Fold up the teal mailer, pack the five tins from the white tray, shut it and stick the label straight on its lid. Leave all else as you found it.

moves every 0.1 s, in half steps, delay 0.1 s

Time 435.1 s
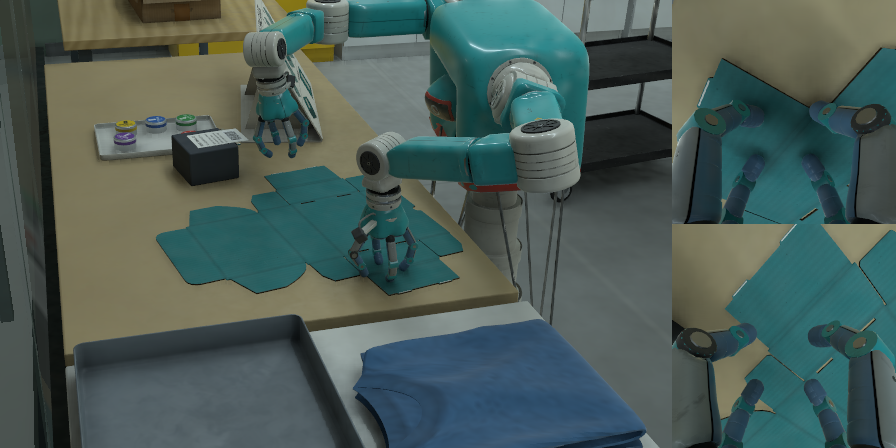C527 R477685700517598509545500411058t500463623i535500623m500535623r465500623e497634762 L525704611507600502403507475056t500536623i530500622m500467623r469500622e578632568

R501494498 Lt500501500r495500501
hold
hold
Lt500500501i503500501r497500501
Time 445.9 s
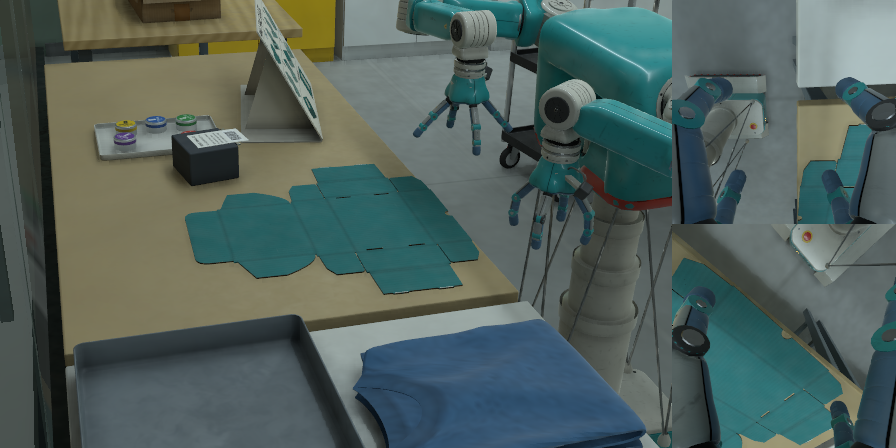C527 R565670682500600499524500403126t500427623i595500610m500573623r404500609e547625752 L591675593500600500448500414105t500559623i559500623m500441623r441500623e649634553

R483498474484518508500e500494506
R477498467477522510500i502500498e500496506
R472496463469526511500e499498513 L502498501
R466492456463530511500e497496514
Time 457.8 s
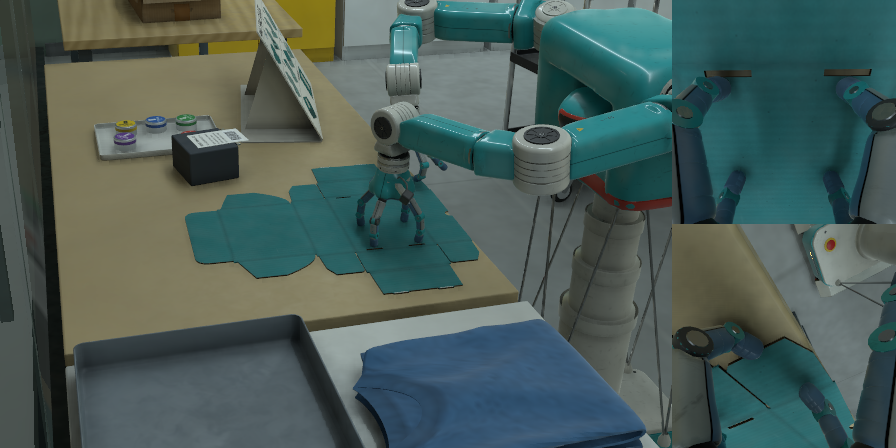C527 R543707711511598482552479418043t500470612i594500611m500527611r406500611e549640791 L529705648500600501448501415106t500560623i560500623m500440623r439500623e585648603

R499490491476498484500t500507500
R499486493469498481500t500508499 Lr499500500
R499482493468498483500t500509498 Li493500502m500502502
R499478493472498484500t500510496
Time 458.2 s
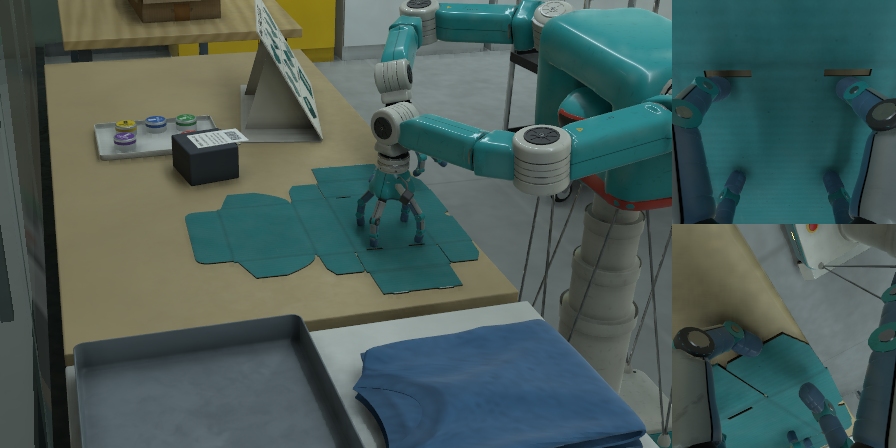C527 R543704711521592467549461422044t500469614i594500610m500527611r406500611e551642796 L529705648500600501448501415106t500560623i560500623m500440623r439500623e585648603

R500472489476498486500t500511495
R502464486480498490500t500512495 Li493500502r500500501
R505460478486498492500t500511495 Lr501500500
R507460473494498498500t500509496 Lm500503501
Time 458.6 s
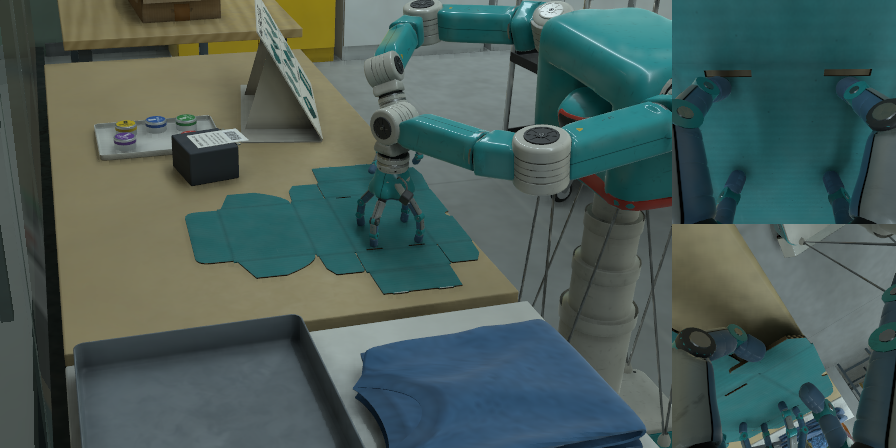C527 R543698711528585455545447429039t500475610i594500610m500527611r406500611e554644802 L529705648501600501448501415106t500560623i560500623m500440623r439500623e585648603

R509466467502500501500t500505499i503500497
R508478458504502502500t500501501 Li492500502
R506490448502504501500t500495503
R504490441500508500500t500493503 Lr502500501
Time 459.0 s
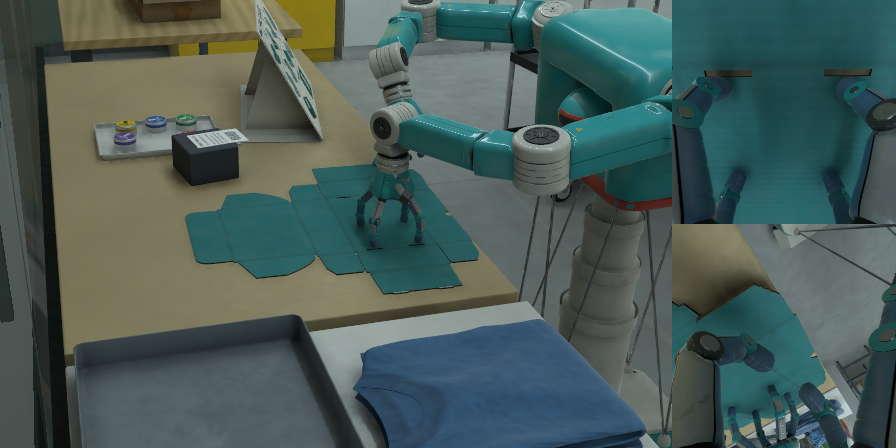C527 R545692703528585455545447428032t500481608i594500610m500527611r406500611e552641798 L529705648501600501448501415106t500560623i560500623m500440623r439500623e585648603

R503484439498510499500t500494502
R504488437498510499500t500496501
R505500435500510500500 Lr503500501
R505516439500508500500r497500497
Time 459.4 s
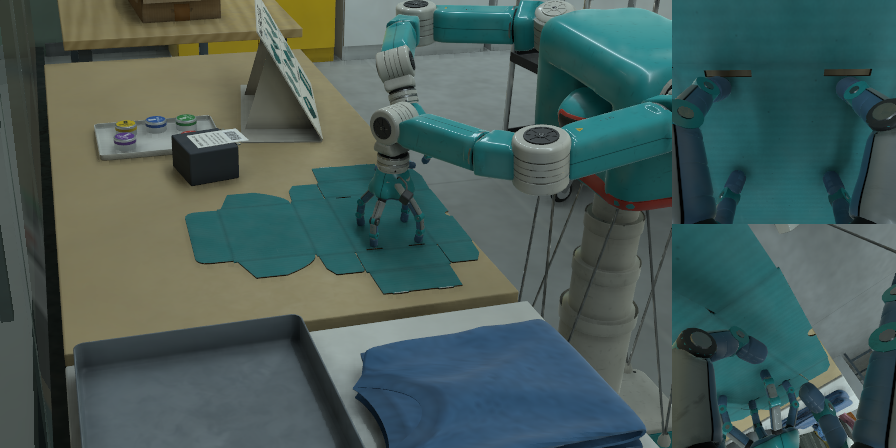C527 R546691690525585453540447425039t500474611i594500610m500527611r406500610e548641788 L529705648501600501448501415106t500560623i560500623m500440623r439500623e585648603

R504526448500506500500
R504532458500504500500 Li491500502
R505534467 Lm500503502r504500501
R502534479 Lt500499500
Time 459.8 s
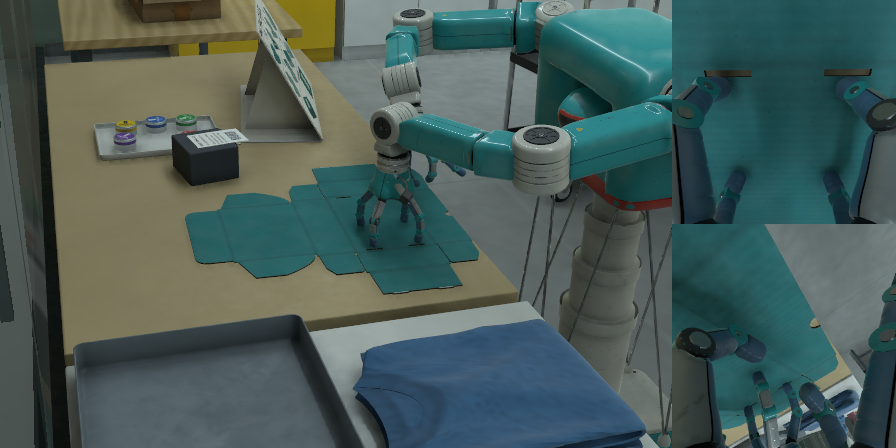C527 R548697680523585452537447424040t500473611i594500610m500527611r406500610e546644777 L529705648501600501448501415106t500560623i560500623m500440623r439500623e585648603

R501528487
R500516494 Lr505500501
hold
Lm500503501
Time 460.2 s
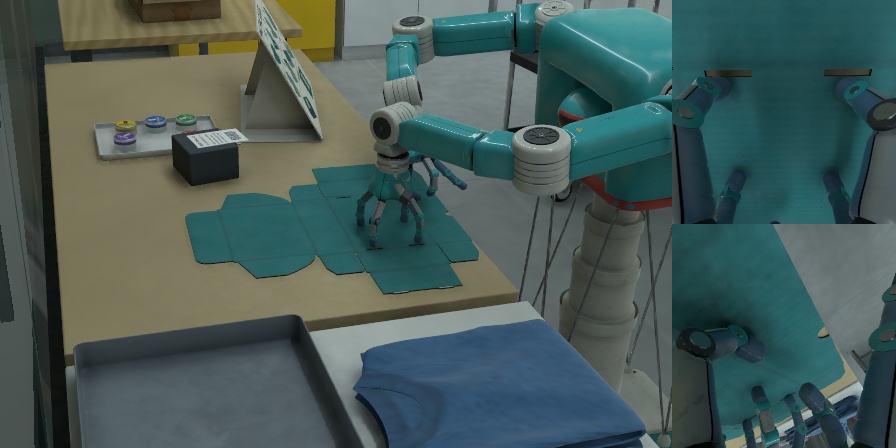C527 R548702677523585452537447424040t500473611i594500610m500527611r406500610e546647774 L529705648501600501448501415106t500560623i560500623m500440623r439500623e585648603

Lr505500502
R497494503 Li490500502r506500502
R494470515
R490444530504500502500
R483426552515502506500
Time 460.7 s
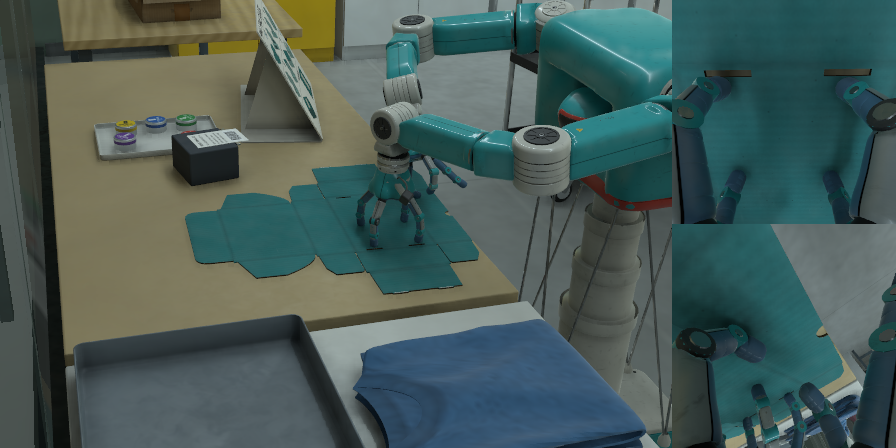C527 R548699678523585452537447424040t500473611i594500610m500527611r406500610e546646775 L529705648501600501448501415106t500559623i560500623m500440623r439500623e585648603

R480424570522500509500 Lt500501500r507500501
R482462592525494512500
R486508609527486513500
R490538610525484512500 Li489500502
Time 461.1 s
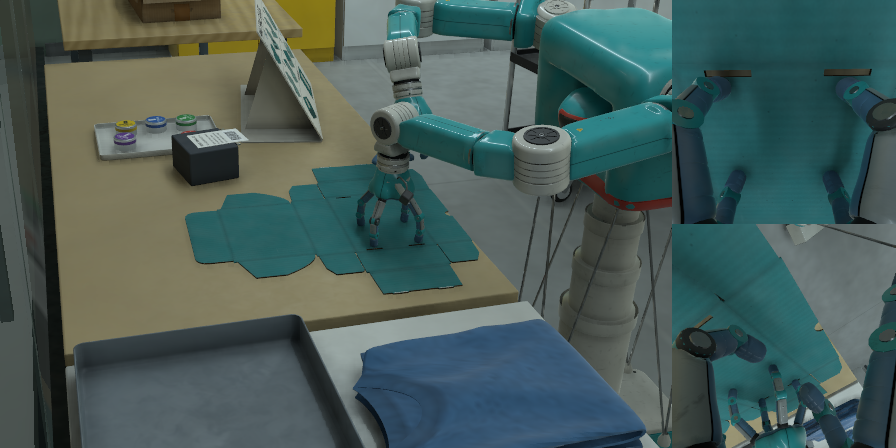C527 R544687693517592464541461418040t500473611i594500610m500527611r406500610e547634784 L529705648501600501448501415106t500560623i560500623m500440623r439500623e585648603

R490550598521486511500 Lr508500501
R495564561515490506500e509512525
R498574521e501526503
R498560499502498501500
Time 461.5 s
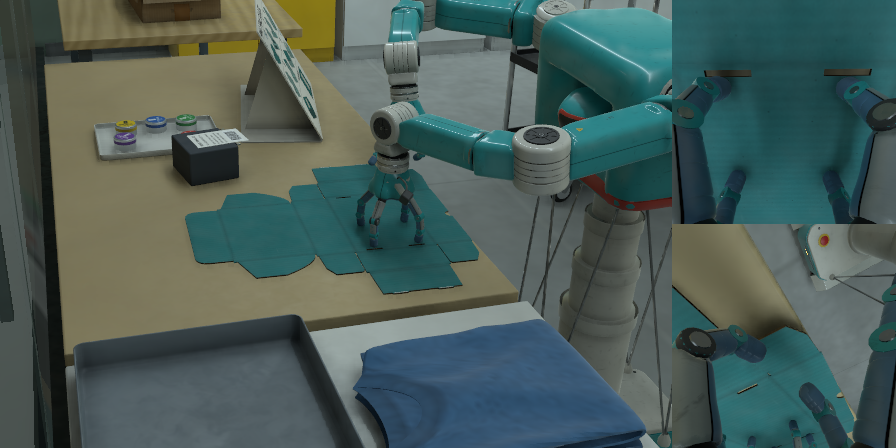C527 R543698714512597480552477418040t500473611i594500610m500527611r406500610e550634794 L529705648501600501448501415106t500560623i560500623m500440623r439500623e585648603

R500538496 Lt500499500r508500501
R499518491
R500506485 Li488500502r509500502
R501502481
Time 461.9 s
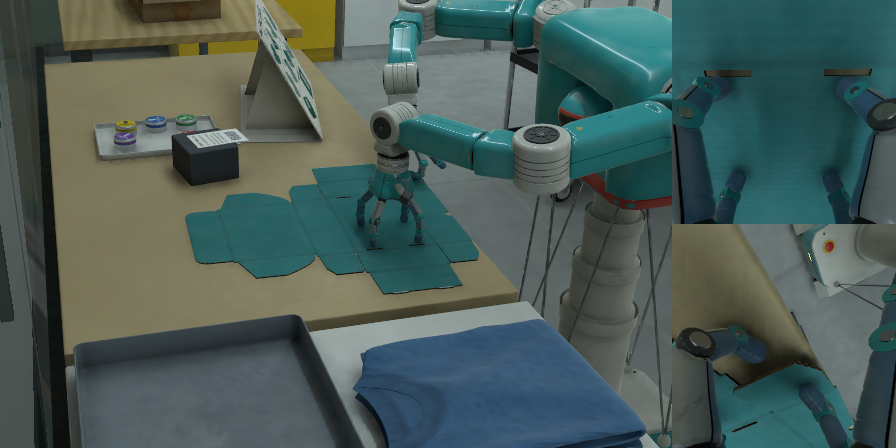C527 R543707713512597481553478418040t500474611i594500610m500527611r406500610e550638793 L529705648501600501448501415106t500560623i560500623m500440623r440500623e585648603

R503502482
R503502488t500500501 Lm500503500
hold
hold
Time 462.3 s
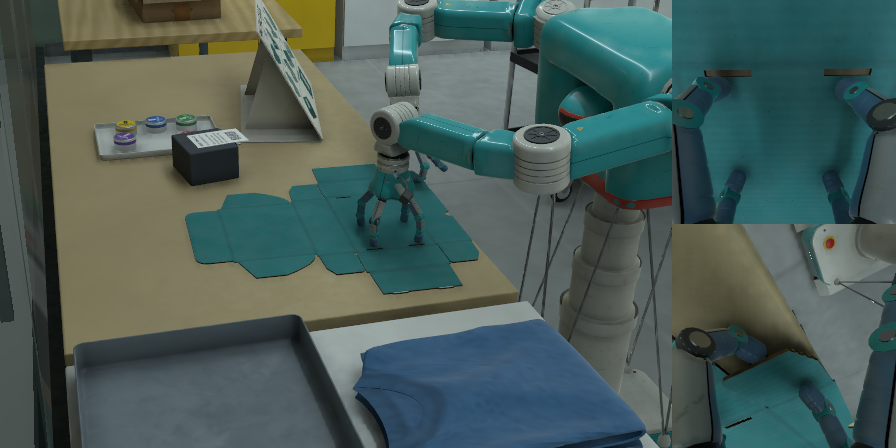C527 R544707710511598481553478418040t500474610i594500610m500527611r406500610e549639790 L529705648501600501448501415105t500559623i560500623m500440623r440500623e585648603

R501500492 Lt500501500
R503500488 Li487500502m500504501
Lr510500501
Rt500499501
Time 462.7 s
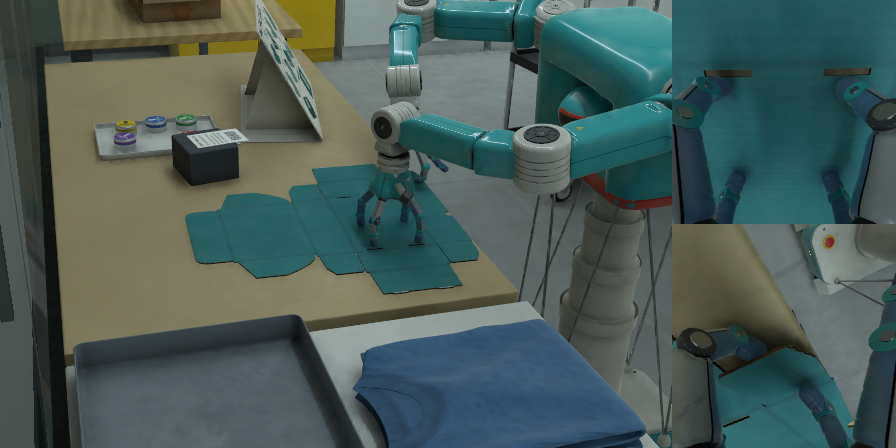C527 R544707709511598481553478418039t500474611i594500610m500527611r406500610e548639789 L529705648500600500448500415106t500560623i560500623m500440623r440500623e585648603

hold
hold
R499496497489500491500
R499490497476500484500t500499502 Lm500504502
R498488499471500482500 Li486500502
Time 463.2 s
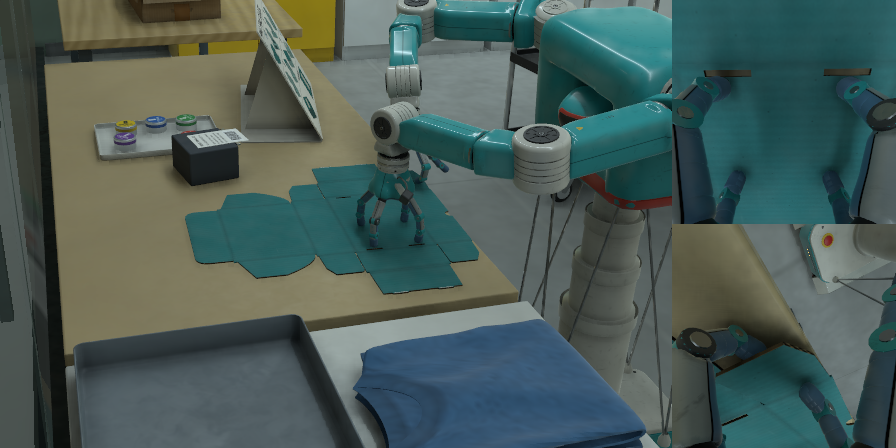C527 R544707709513597479553475419040t500473611i594500610m500527611r406500610e549639790 L529705648501600501448501415106t500560623i560500623m500440623r440500623e585648603

R496484500471500482500t500500501 Lr511500502
R496480500474500483500
R496474500477500486500t500501499
R497466497482500491500 Lt500499500
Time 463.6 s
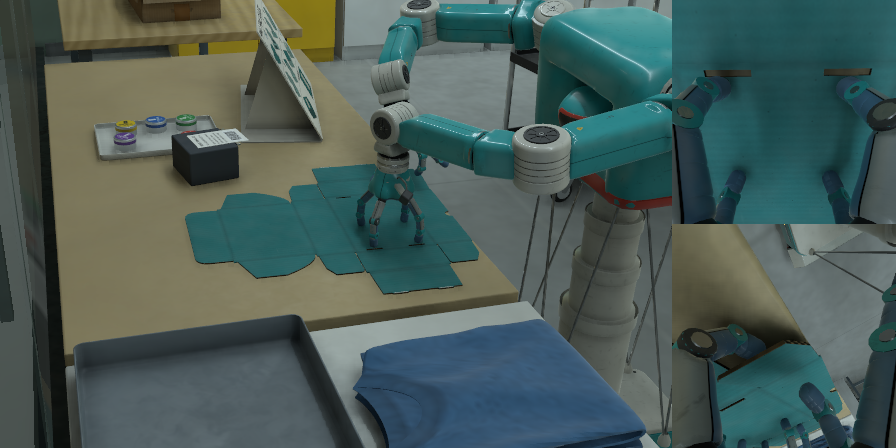C527 R544703708525588460548453426041t500473613i594500610m500527611r406500610e552643798 L529705648501600501448501415106t500560623i560500623m500440623r440500623e585648603

R501462492490500494500
R502458484499500497500 Li485500502
R505460476504500502500t500501499
R506474464504502502500
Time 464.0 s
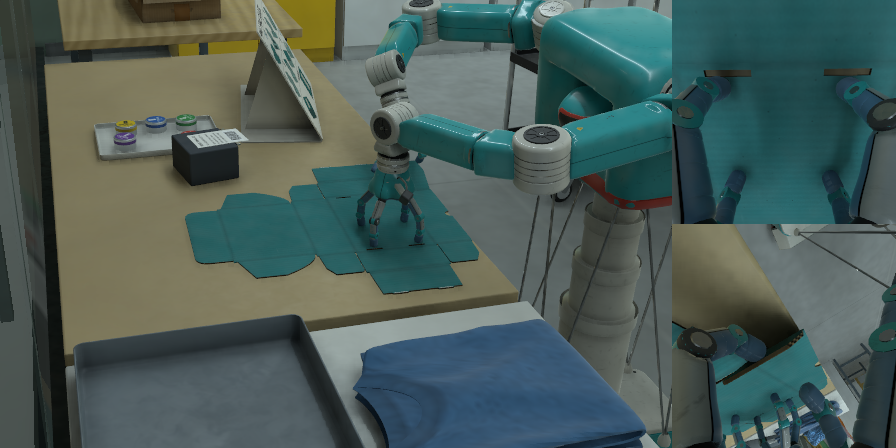C527 R545696707529584454545445430040t500473612i594500610m500527611r406500610e553642799 L529705648501600501448501415106t500560623i560500623m500440623r440500623e585648603

R504486452502506501500
R504488443500508500500t500501499 Lr511500502
R503484439500508500500 Lm500504501
R504490437500510500500
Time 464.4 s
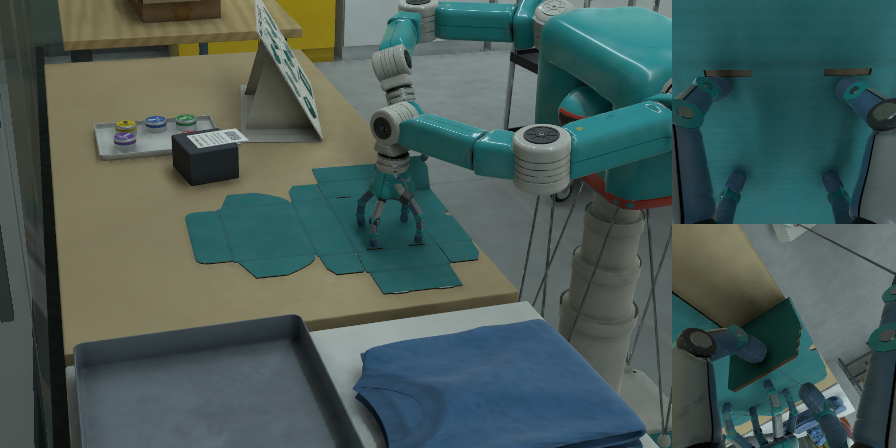C527 R546692697527585454544447427040t500473611i594500610m500527611r406500610e549640792 L529705648501600501448501415106t500559623i560500623m500440623r440500623e585648603

R504500437500510500500 Li484500502
R504514441500508500500
R504526448500506500500
R504534458
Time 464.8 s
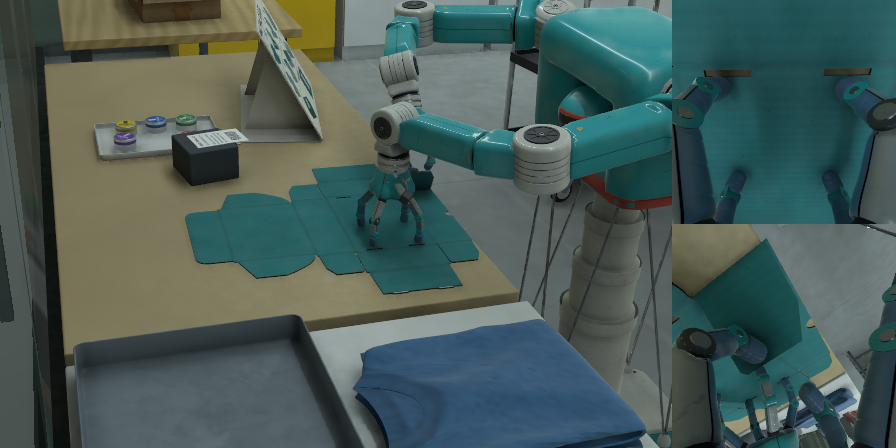C527 R547692684523585453539447424039t500474611i594500610m500527611r406500610e546640781 L529705648500600501448501415105t500559623i560500623m500440623r440500623e585648603

R504536469498502499500
R501534481
R500528489
R500516496t500499500 Li483500502
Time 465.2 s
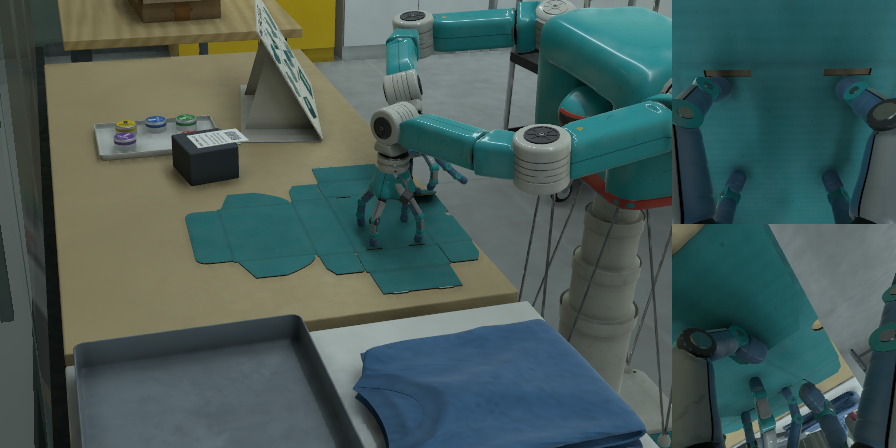C527 R548700677523585452537447424039t500474611i594500610m500527611r406500610e546645774 L529705648500600501448501415105t500559623i560500623m500440623r440500623e585648603

hold
R501502498501500498500t500498501
hold
R499498502t500498502
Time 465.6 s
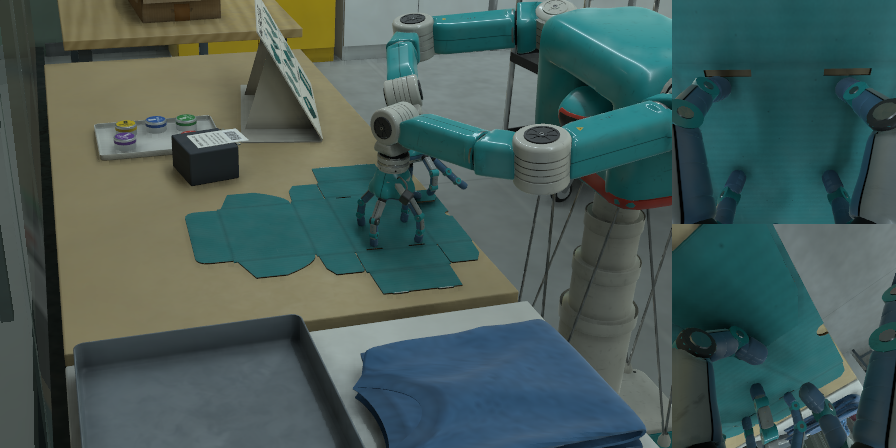C527 R548701677522585452537447424039t500474610i594500610m500527611r406500610e546646773 L529705648500600501448501415105t500559623i560500623m500440623r440500623e585648603

R496476516500500500500
R488448534504500502500
R475424550513502505500 Li482500502
R462422556520504508500t500501500
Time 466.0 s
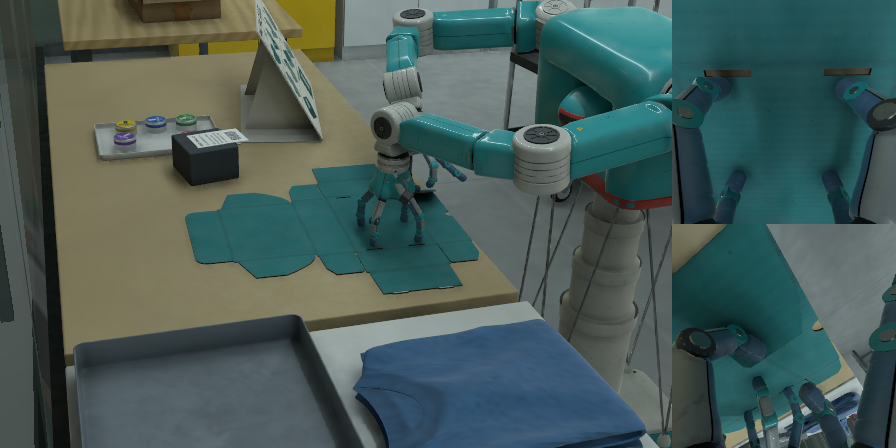C527 R547696680522586453537448423041t500473612i594500610m500527611r406500610e546642777 L529705648500600501448501415105t500559623i560500623m500440623r440500623e585648603

R427452546520508508500
R395488535517510505500
R377512527516512504500
R369518524513512505500
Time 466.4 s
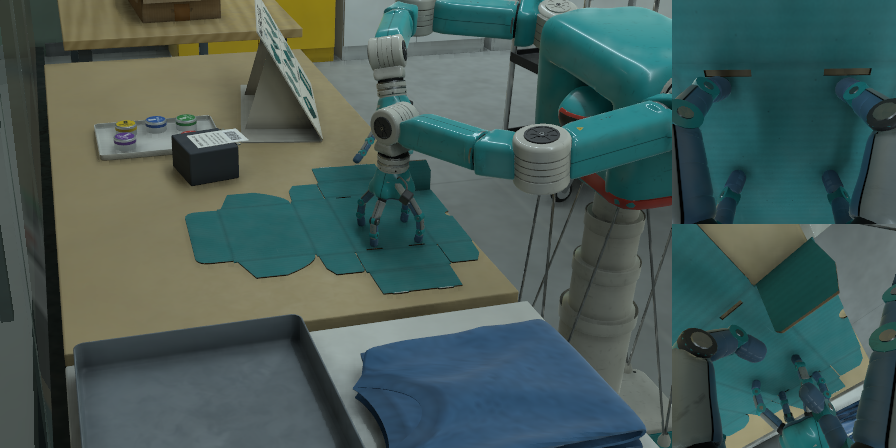C527 R533686691515592465535462415040t500474612i594500610m500527611r406500610e546633779 L529705648500600501448501415105t500559623i560500623m500440623r440500623e585648603

R367520524513512505500
R372522523513512505500
R393522519511510505500 Li481500502
R414520515509508504500 Lr511500501
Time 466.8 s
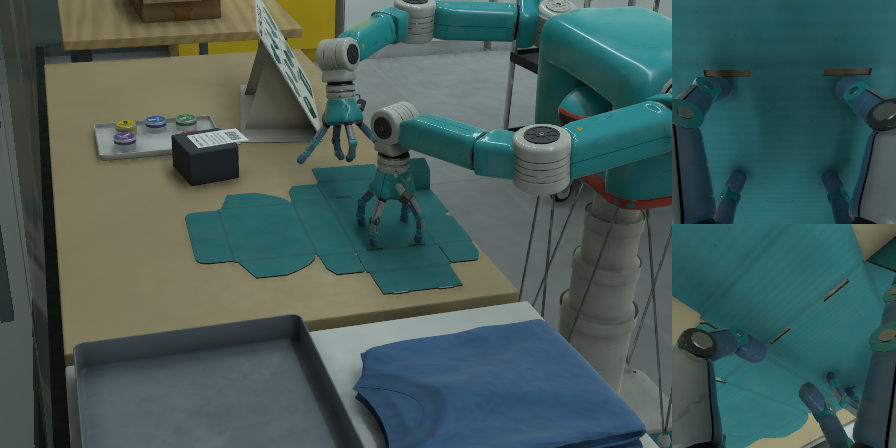C527 R505691696509596473529471409040t500474612i594500610m500527611r406500610e545634767 L529705648500600501448501415105t500559623i560500623m500440623r440500623e585648603

R429524510509506504500
R453546504
R477568499503502503500
R490562498501502503500
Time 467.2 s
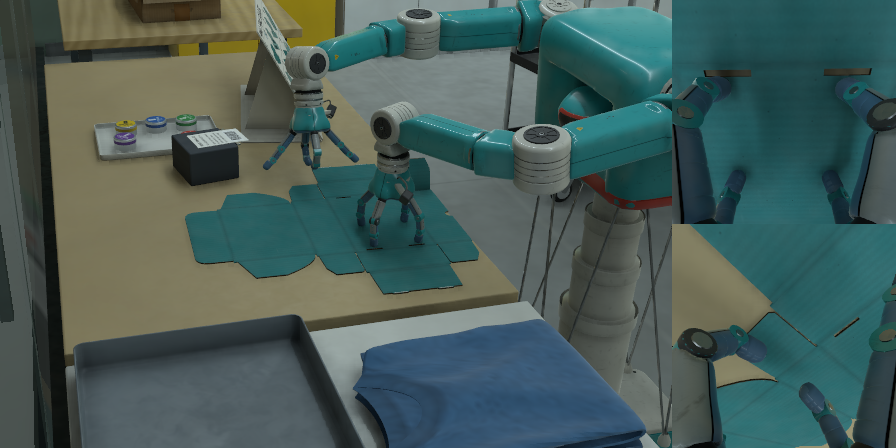C527 R490697698507597478526477406040t500474612i594500610m500527611r406500610e546639751 L529705648501600501448501415105t500559623i560500623m500440623r440500623e585648603

R495540496
R499520491
R502508486
R503502482 Li480500502
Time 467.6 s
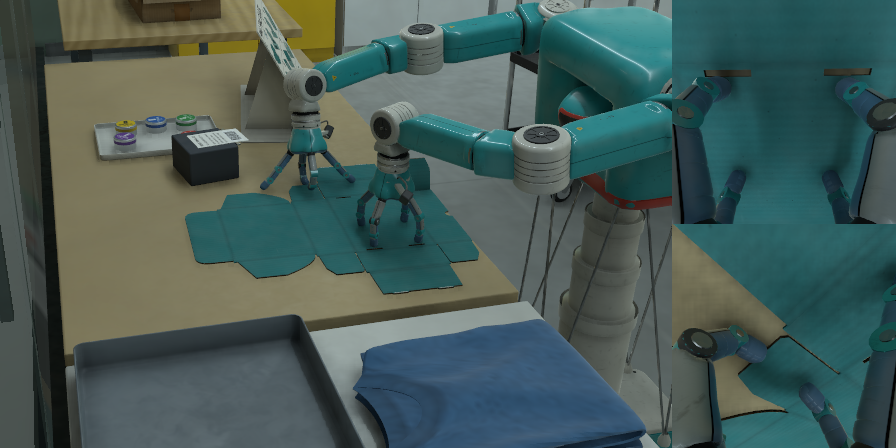C527 R490707698505597478525477406039t500474611i594500610m500527611r406500610e548644746 L529705648501600501448501415105t500559623i560500623m500440623r440500623e585648603

R505502478 Lm500504501r511500502
R504504480t500502500
Rt500504499
Rt500506499
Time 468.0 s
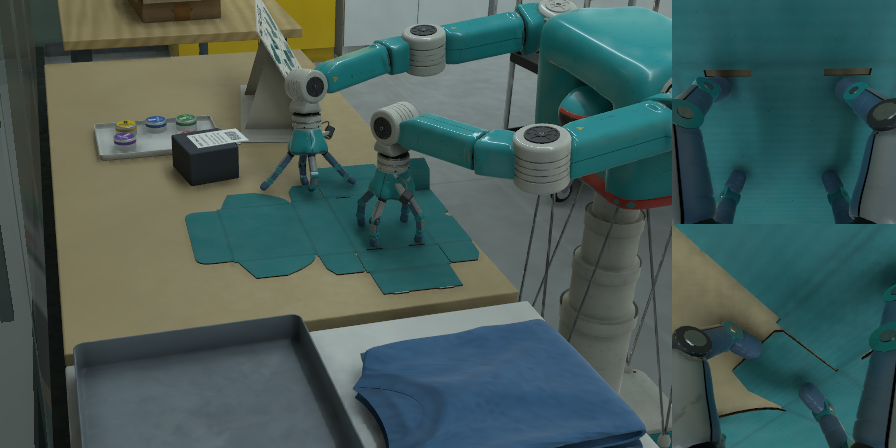C527 R490707696504598479525479405044t500469612i594500610m500527611r406500610e549644743 L529705648500600501448501415105t500559623i560500623m500440623r441500623e585648603

Rt500507499
R504504484t500508499
Rt500509499
hold
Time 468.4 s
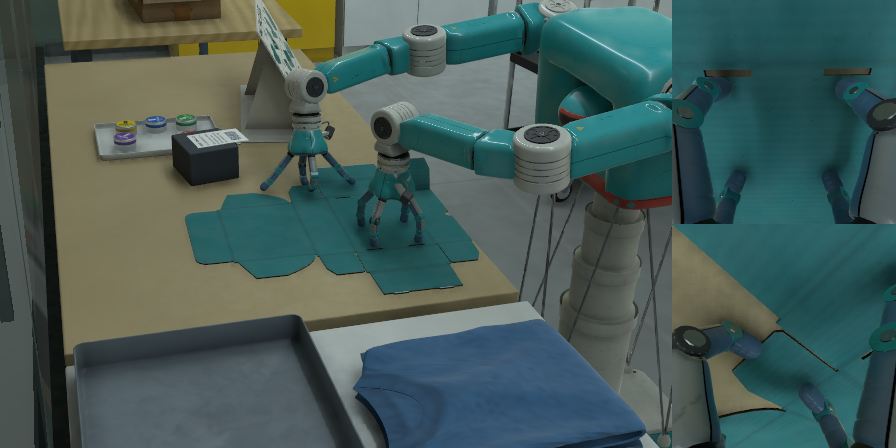C527 R490707696504598479525479405044t500469611i595500610m500527611r406500610e549644743 L529705648500600501448501415105t500559623i560500623m500440623r441500623e585648603

R503498486485498494500t500510499 Li479500502
R503492488471498491500t500511498
R505488489465498490500
R505484489464498492500t500511496
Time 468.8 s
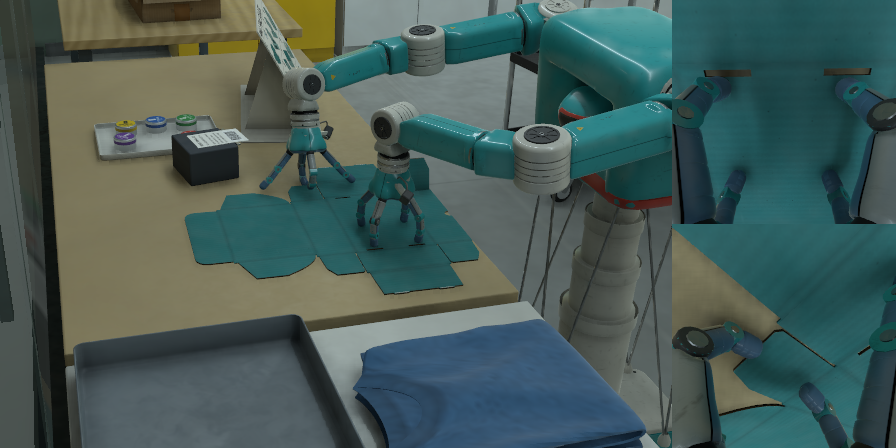C527 R489706696507595471524470408043t500470613i595500610m500527611r406500610e548645746 L529705648500600501448501414105t500559623i560500623m500440623r441500623e585648603

R505478487467500491500t500512495
R504472484471500492500 Lr510500502
R506466479479498494500t500512495r497500497
R509460473484498496500
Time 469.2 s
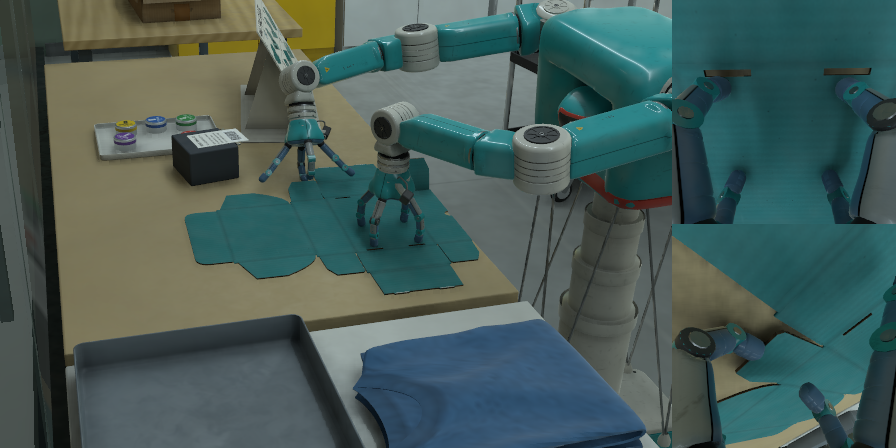C527 R489702697512587452522450416041t500473612i595500610m500527611r406500610e546646756 L529705648500600501448501414105t500559623i560500623m500440623r441500623e585648603

R512460466493498497500
R513464464503498499500t500503501
R516478457509492506500t500499503 Li478500502
R521492448511484511500t500496504
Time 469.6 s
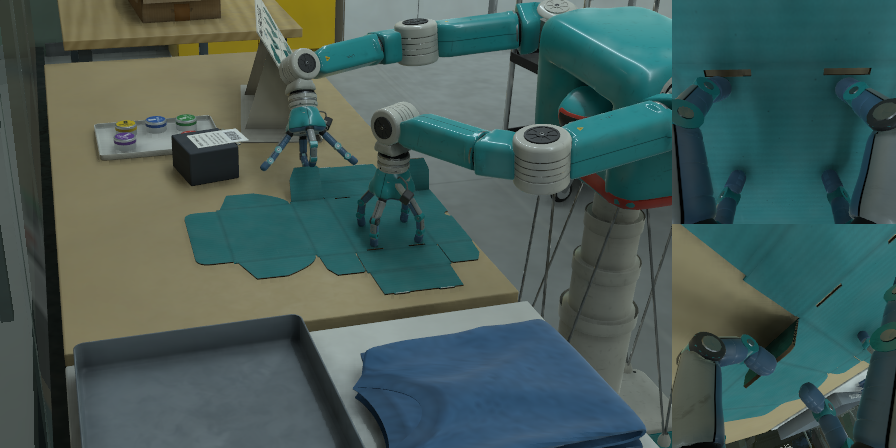C527 R491693692513585448522447418030t500483606i595500610m500527611r406500610e546643756 L529705648500600501448501414105t500559623i560500623m500440623r441500623e585648603

R526496442509476515500t500494505
R530496437505472515500t500490508
R525492439500472517500t500492504 Lr509500501
R526500442500470515500t500494502
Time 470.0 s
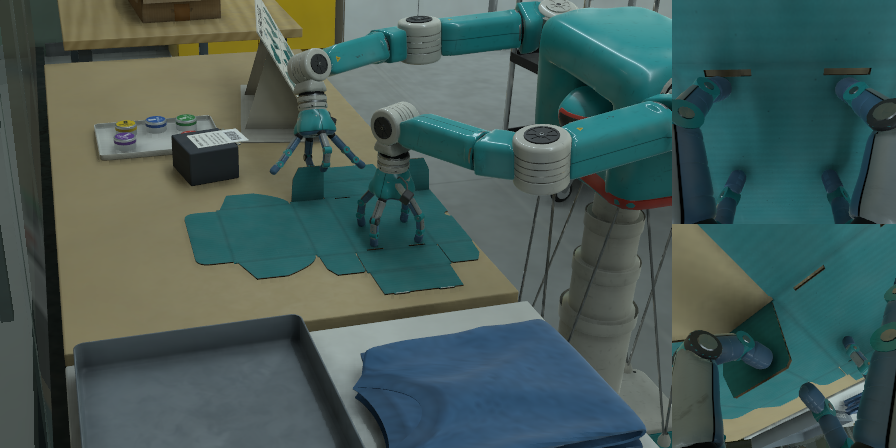C527 R496692681512589455539455420036t500478611i595500610m500527611r406500610e547640749 L529705648500600501448501414105t500559623i560500623m500441623r441500623e585648603

R522516446501474513500t500496501
R518528451500478511500t500498500
R513534462500488506500 Li478500501
R508536469t500501499
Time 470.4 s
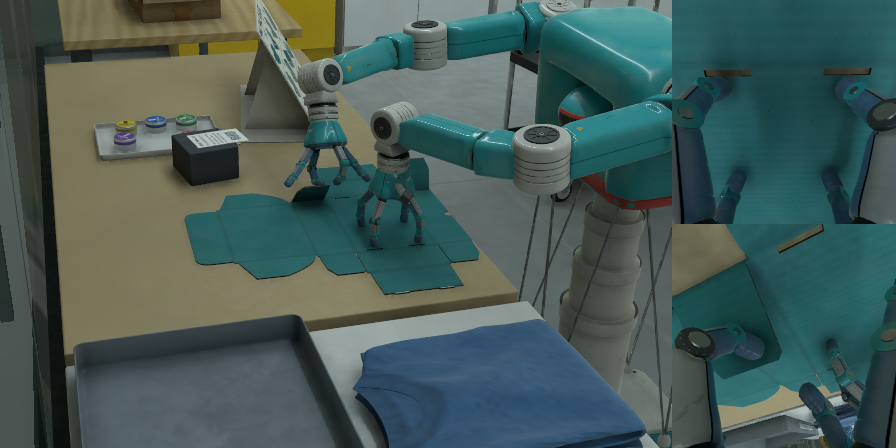C527 R501695670511590457559459430042t500471613i595500609m500527611r406500610e550641740 L529705648500600501448501414105t500559623i560500623m500440623r441500623e585648603

R502534479500500500500
R502530486t500502499
R500518494
hold
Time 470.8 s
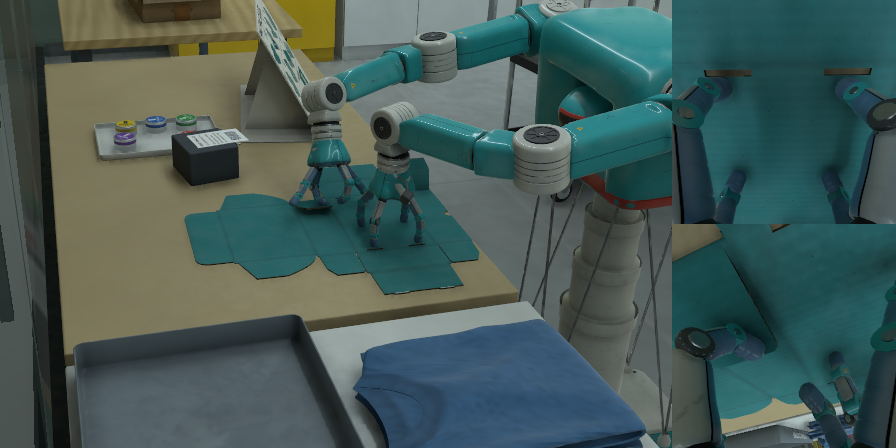C527 R502702665511590457560460431041t500472612i595500609m500527611r406500610e554644731 L529705648501600501448501414105t500559623i559500623m500441623r441500623e585648603

hold
R495474513t500501500
R490448530503504499500 Lr508500502
R486424550508510497500
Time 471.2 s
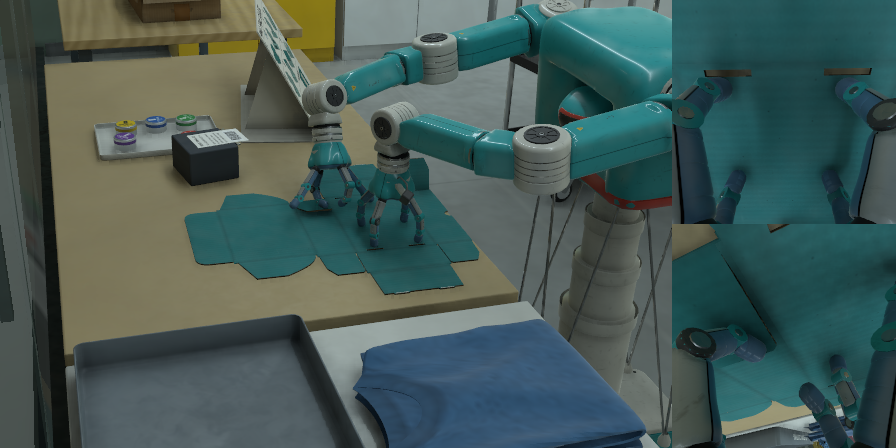C527 R502701666511590458560460431040t500473611i595500609m500527611r406500610e553644733 L529705648501600501448501414105t500559623i559500623m500441623r441500623e585648603

R490420563513516495500 Li479500502
R499446586515516495500
R511482606515514495500 Li480500502
R520508616513512495500
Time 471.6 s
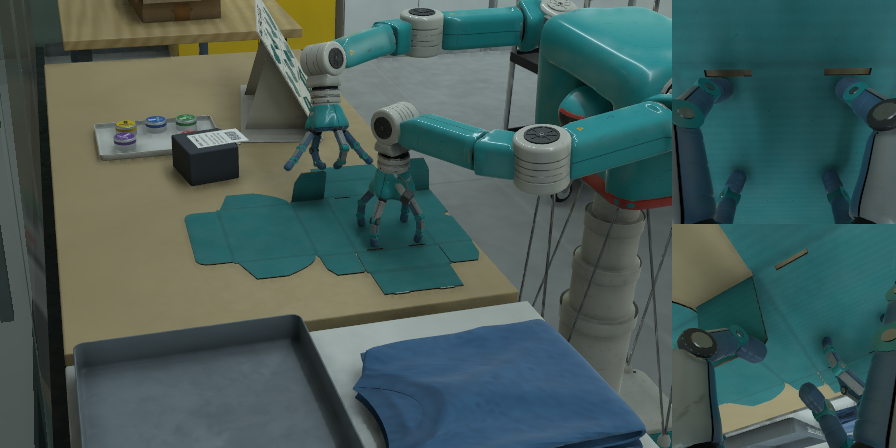C527 R501687680509593464552465422039t500474611i595500609m500527611r406500610e546635751 L529705648500600501449501414105t500559623i559500623m500441623r441500623e585648603

R525518618512512496500
R526522621512510496500
R525522618512510496500
R523526609512510496500 Li481500502
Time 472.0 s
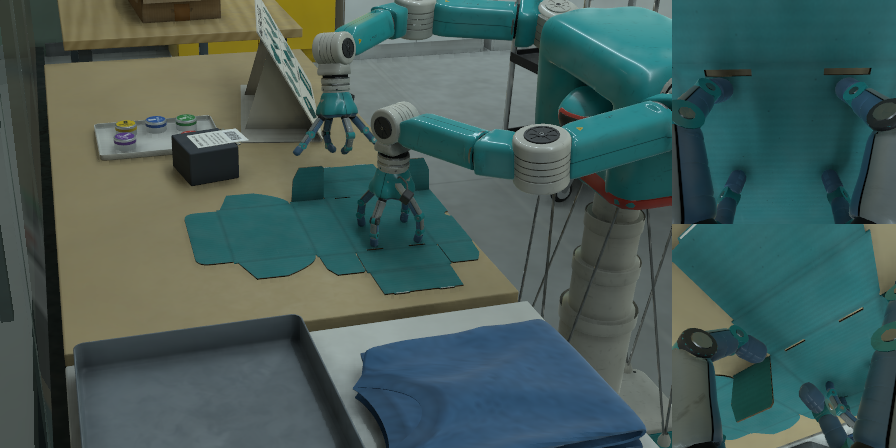C527 R506690706508596472544472415039t500474611i595500609m500527611r406500610e546633778 L529705648500600500448501414105t500559623i559500623m500441623r441500623e585648603

R518534594510508496500
R510554556506504496500
R503568519503502497500 Lr507500501
R501558498
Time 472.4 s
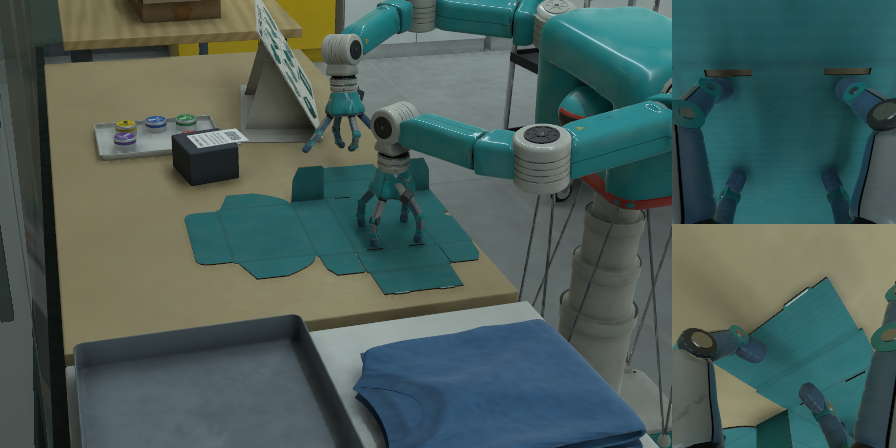C527 R510698725508597478538477410039t500474611i595500609m500527611r406500610e550634793 L529705648500600500448500414105t500559623i559500623m500441623r441500623e585648603

R500536496 Li482500502
R499516491
R500506485
R501502481
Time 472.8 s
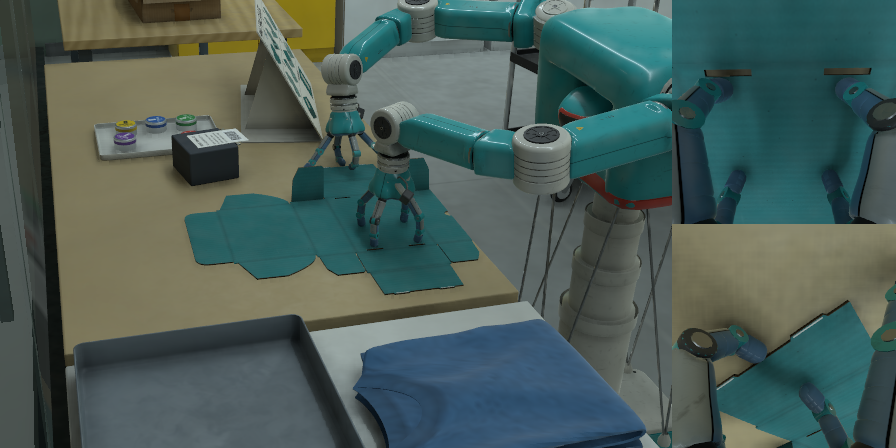C527 R510707725509597479538477410039t500474611i595500609m500527611r406500610e549639792 L529705648500600500448501414105t500559623i559500623m500441623r441500623e585648603

R503500482
Li483500502
R501502487
hold
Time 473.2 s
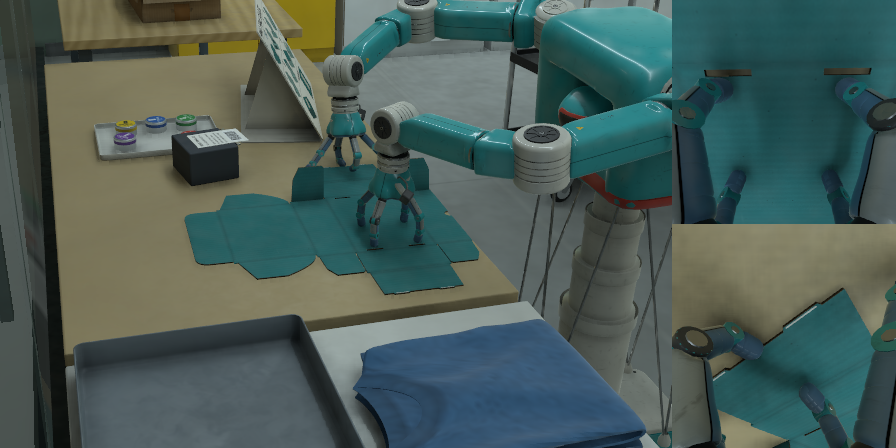C527 R511707723508598480537478410043t500470612i595500609m500527611r406500610e549639790 L529705648501600500448501414105t500559623i559500623m500441623r441500623e585648603

Rt500505499
Rt500506499 Li484500502r506500501
hold
R502502490496498498500t500507499
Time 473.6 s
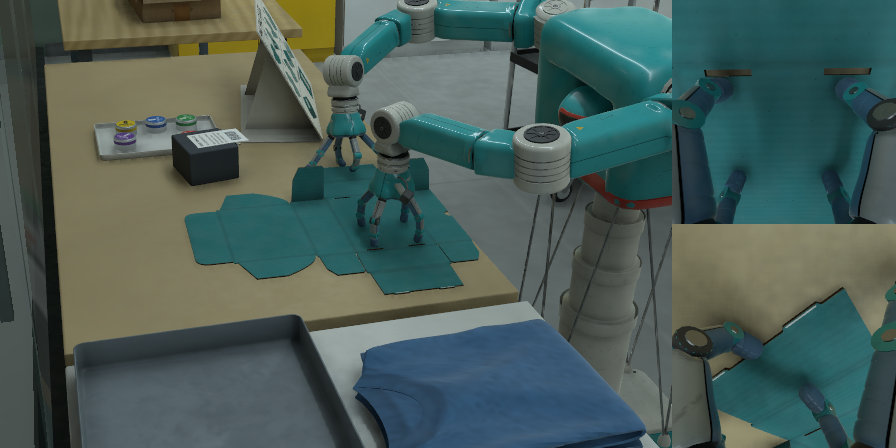C527 R511707723508598480537479410043t500470612i595500609m500527611r406500610e549639790 L529705648501600500448501414105t500559623i559500623m500441623r441500623e585648603

R502496490485498494500 Lm500503501
R502490490472498489500t500508499
R499488491467498486500t500509498 Li485500502
R499484491467498486500t500510497
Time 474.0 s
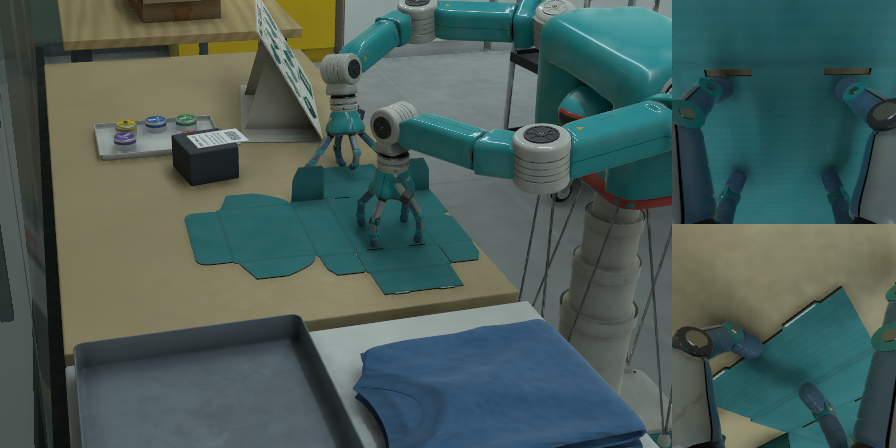C527 R511706723511595472536469412044t500470613i596500609m500527611r405500610e550640793 L529705648501600500448501414105t500559623i559500623m500441623r441500623e585648603

R500476489471498491500t500511496
R502466486477498493500t500512496 Lr506500502
R505456476485498494500t500512495i501500499
R509452467493498497500t500512495 Li486500502
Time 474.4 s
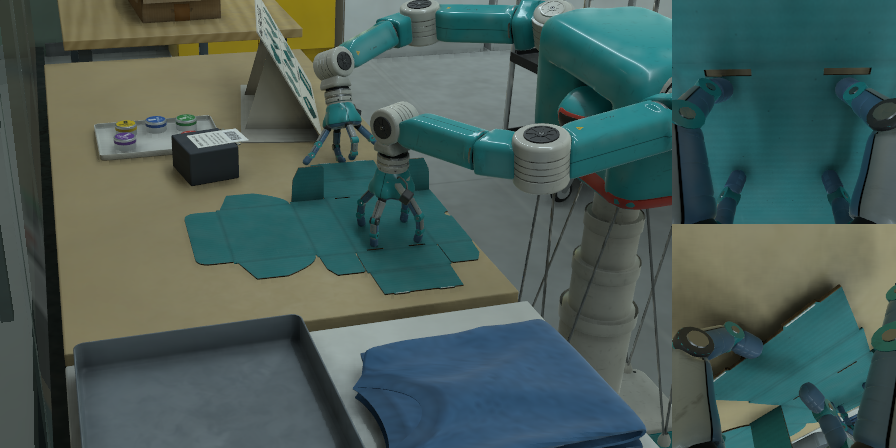C527 R510701723518587455533452419043t500470613i596500609m500527611r405500610e552643797 L529705648501600500448501414105t500559623i559500623m500441623r441500623e585648603

R511454457502498501500
R513462453507498503500 Lr505500501
R513472453512498503500t500502502
R510480461512500503500t500495503
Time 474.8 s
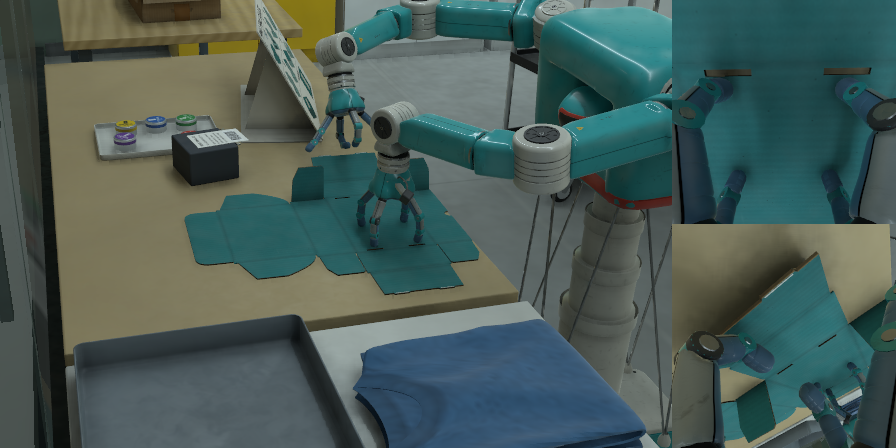C527 R512692716518588456534452419032t500482607i595500609m500527611r405500610e550638794 L529705648500600501448501414105t500559623i559500623m500441623r441500623e585648603

R509490463509500504500t500492503 Li487500502
R507498466
R503500477502500501500t500496501
hold
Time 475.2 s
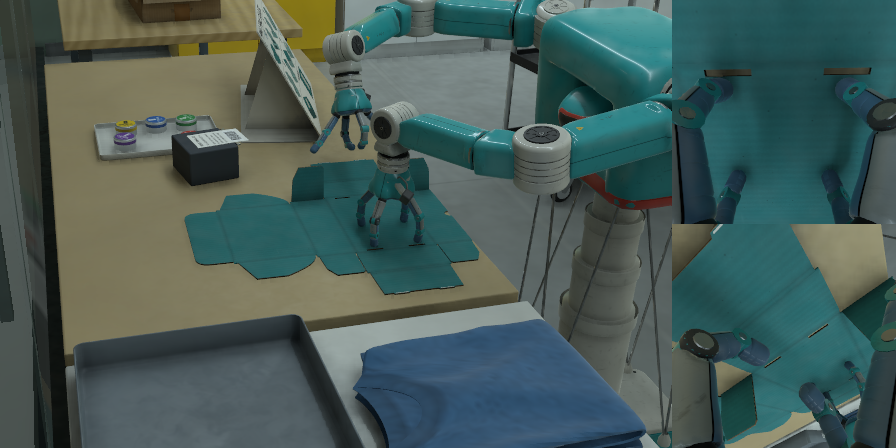C527 R515690709515591462535459416038t500475611i595500610m500527611r405500610e548635788 L529705648500600501448501414105t500559623i559500623m500441623r441500623e585648603

hold
Li488500502r504500501
R498498506
R491494529502500501500
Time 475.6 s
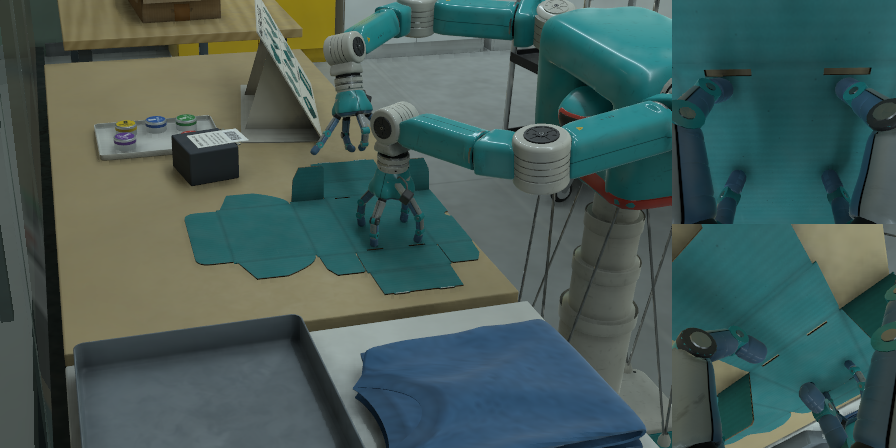C527 R515690708515591462535459416039t500474611i595500610m500527611r405500610e548635787 L529705648501600501448501414105t500559623i559500623m500441623r441500623e585648603

R485490552506500502500
R484478556507500503500
R487466549509500504500
R489464532514500503500 Li489500502
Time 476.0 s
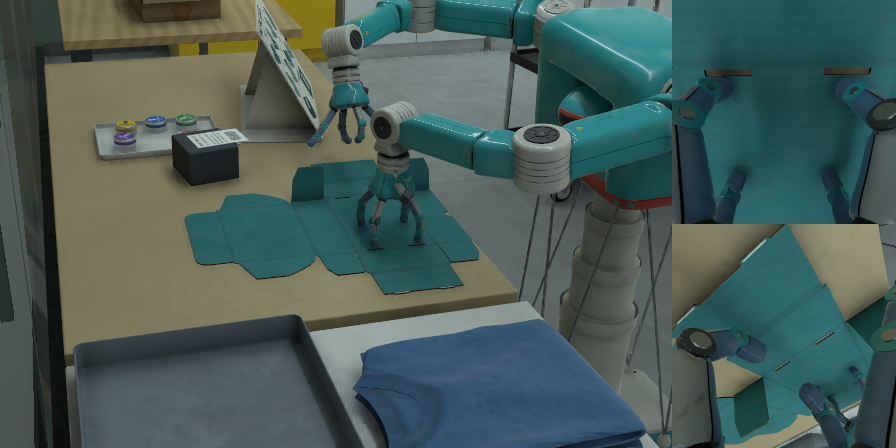C527 R512688717514593465536462415039t500474611i595500610m500527611r405500610e549633792 L529705648501600500448501414105t500559623i559500623m500441623r441500623e585648603

R493480523517500505500
R494534521517500507500
R491584527513500505500 Lm500502501
R493602517508500501500 Lr503500501
